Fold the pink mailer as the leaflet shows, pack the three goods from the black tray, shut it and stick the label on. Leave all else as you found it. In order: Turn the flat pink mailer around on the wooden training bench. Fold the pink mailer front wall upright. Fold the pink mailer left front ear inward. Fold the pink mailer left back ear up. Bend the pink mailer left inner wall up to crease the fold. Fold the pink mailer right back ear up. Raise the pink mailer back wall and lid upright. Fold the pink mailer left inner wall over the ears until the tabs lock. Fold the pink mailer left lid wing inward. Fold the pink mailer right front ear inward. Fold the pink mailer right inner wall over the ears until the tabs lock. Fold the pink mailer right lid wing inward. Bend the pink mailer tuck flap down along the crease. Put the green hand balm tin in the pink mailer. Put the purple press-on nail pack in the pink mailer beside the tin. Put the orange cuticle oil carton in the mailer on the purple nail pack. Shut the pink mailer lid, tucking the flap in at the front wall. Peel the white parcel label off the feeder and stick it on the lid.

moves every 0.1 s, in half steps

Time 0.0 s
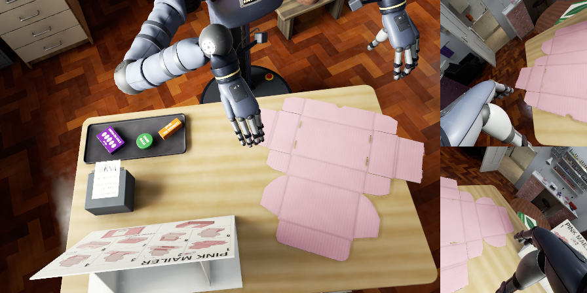C563 R501681358500600500544500410096t515488623i521606624m504606625r487607622l472604602e423675395 L597688404500600500456500590096t515512623i521394624m504394625r487393622l472396602e632672484

hold
R500494500 L500494500
R500482500e500482500 L500482500e500482500
R500466500e500466500 L500466500e500466500
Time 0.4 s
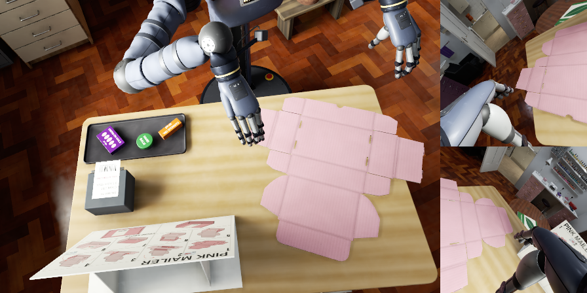C563 R501678358500600500544500410096t515488623i521606624m504606625r487607622l472604602e423673395 L597685404500600500456500590096t515512623i521394624m504394625r487393622l472396602e632670484

R499452503e502456499 L499452503e499456498
R499452503e503458498 L499450503e499458498
R500462500e502464499 L500460500e499464498
R501470497e500468500 L501472497e500470500
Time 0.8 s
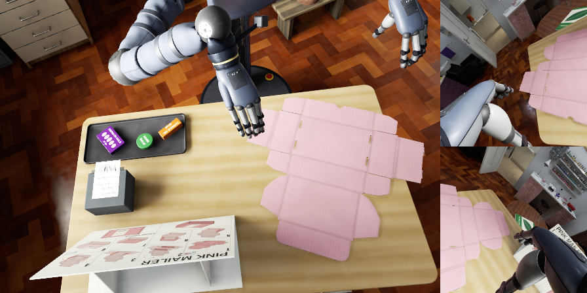C563 R501668358500600500544500410096t515488623i521606624m504606625r487607622l472604602e424665394 L597675404500600500456500590096t515512623i521394624m504394625r487393622l472396602e632661484

R500468500e500468500 L500470500e500468500
R500470500e500470500 L500470500e500470500
R500472500e500472500 L501472502e498470501
R500472500e497468502 L500474500e501470502
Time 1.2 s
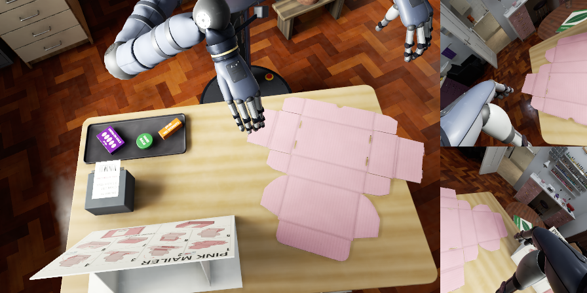C563 R501662358500600500544500410096t515488623i521606624m504606625r487607622l472604602e424658395 L597669404500600500456500590096t515512623i521394624m504394625r487393622l472396602e632655484

R501480502e495474503 L500482500e502474503
hold
hold
hold
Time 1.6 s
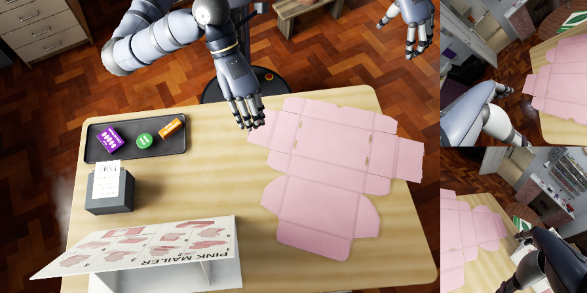C563 R501660358500600500544500410096t515488623i521606624m504606625r487607622l472604602e423655395 L597668404500600500456500590096t515512623i521394624m504394625r487393622l472396602e632651484

hold
hold
B500500495
B500500481
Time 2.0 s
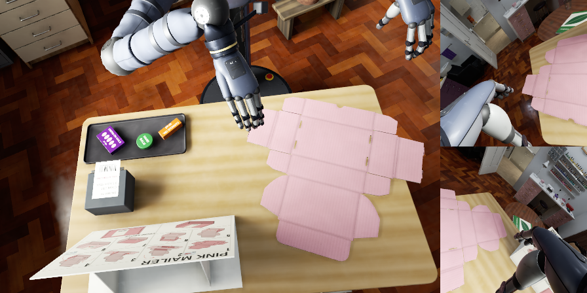C563 R500660358500600500543500410096t515488623i521606624m504606625r487607622l472604602e423655395 L596667403500600500457500590096t515512623i521394624m504394625r487393622l472396602e632651484

R497500499 L497498499 B500500462
L494498497 B500500450
R492502498 B500500450
R496500500 B500500460
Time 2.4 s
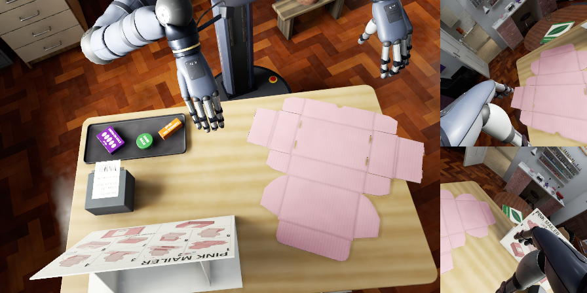C563 R477661359500600500530500404096t515488623i521606624m504606625r487607622l472604602e408655406 L579667390500600500470500595096t515512623i521394624m504394625r487393622l472396602e627651466

B500500477
hold
R508498502 L509500504
R504500500
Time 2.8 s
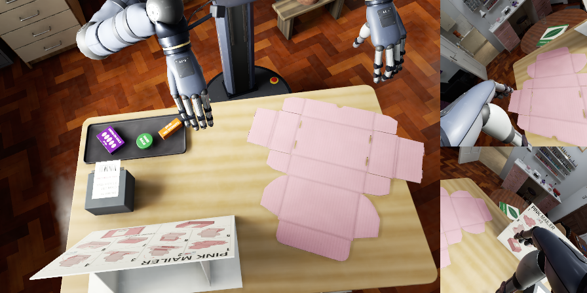C563 R474660360500600500527500404096t515488623i521606624m504606625r487607622l472604602e404655410 L577667389500600500472500596096t515512623i521394624m504394625r487393622l472396602e626651461

hold
hold
L497500499
hold
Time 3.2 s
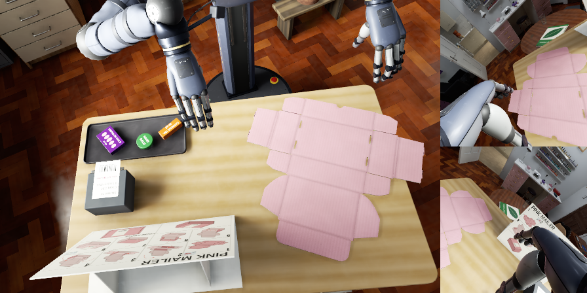C563 R474660360500600500527500404096t515488623i521606624m504606625r487607622l472604602e404655410 L577667389500600500472500596096t515512623i521394624m504394625r487393622l472396602e626651462

hold
hold
hold
Lm500502500
Li498500500m500519499r500511501l500502501
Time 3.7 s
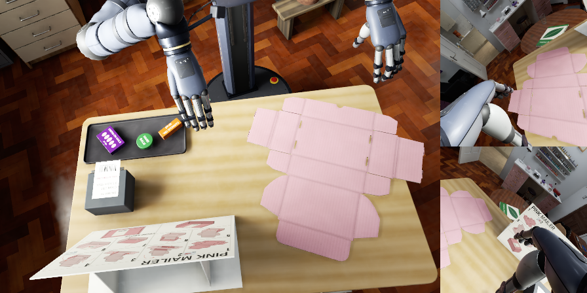C563 R474660360500600500527500404096t515488623i521606624m504606625r487607622l472604602e404655410 L577667389500600500472500596096t515512623i521394624m504394625r487393622l472396602e626651461

Li496500500m500544485r500542494l502524507
Li495500500m501556462r502564467l506554496
Lm502543456r503553448l507562468
Li498500500m502519467r502525453l504539454
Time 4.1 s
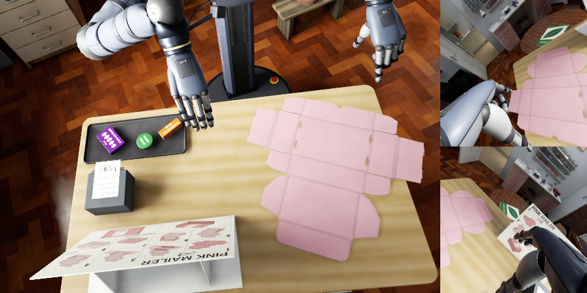C563 R474660360500600500527500404096t515488623i521606624m504606625r487607622l472604602e404655410 L577667389500600500472500596073t515512623i516395624m505452592r489456593l477448599e626651461

Lm501504486r501504475l502513464
Lm501501494
Lm500500496r500500497
Rm500498500 Ll501500498
